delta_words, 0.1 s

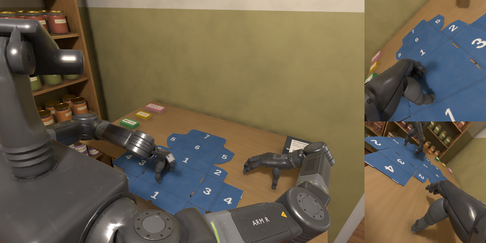R 303 578 590, -22 97 13, -83 -26 49, 96, tips 16 -11 123, 21 106 124, 4 106 125, -13 107 122, -28 104 102. L -65 580 610, -1 100 -2, -50 -3 -87, 62, tips 15 -9 125, 21 -86 126, 4 -85 125, -12 -86 122, -27 -88 109. Base. Camera 1469, 0 49 87, 100 -1 0

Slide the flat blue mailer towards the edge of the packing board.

R right 1 down 2 tipaway 0t498499499i500500500m500500500r500500500l500500500 L away 1 open 1t500500500i500499500m500499500r500500500l499500500 B500500500
